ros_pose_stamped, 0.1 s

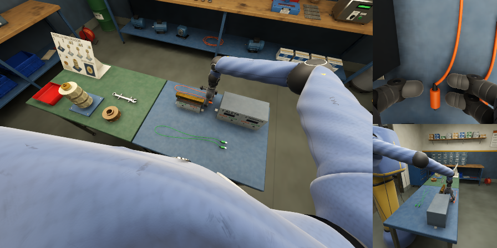R 768 153 6, 0 0 -100, 100 3 0, 33, tips 0 -28 159, 15 27 160, -15 27 160. Base. Camera 115 27 862, 40 21 -89, 45 -89 0
pose: {position: {x: 0.7675, y: 0.1533, z: 0.0058}, orientation: {x: -0.698, y: -0.716, z: 0.002, w: 0.000}}
gripper: {position: 0.0329}
thumb: {thumb_x: 0.0000, thumb_y: -0.0285, thumb_z: 0.1586}
index: {index_x: 0.0152, index_y: 0.0269, index_z: 0.1602}
middle: {middle_x: -0.0152, middle_y: 0.0269, middle_z: 0.1602}
base: {forward: 0.0000, left: 0.0000, turn_left: 0.000}

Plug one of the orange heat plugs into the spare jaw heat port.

pose: {position: {x: 0.7679, y: 0.1530, z: 0.0020}, orientation: {x: -0.698, y: -0.716, z: 0.000, w: 0.000}}
gripper: {position: 0.0327}
thumb: {thumb_x: 0.0000, thumb_y: -0.0282, thumb_z: 0.1585}
index: {index_x: 0.0152, index_y: 0.0268, index_z: 0.1603}
middle: {middle_x: -0.0152, middle_y: 0.0268, middle_z: 0.1603}
base: {forward: -0.0002, left: 0.0000, turn_left: 0.000}
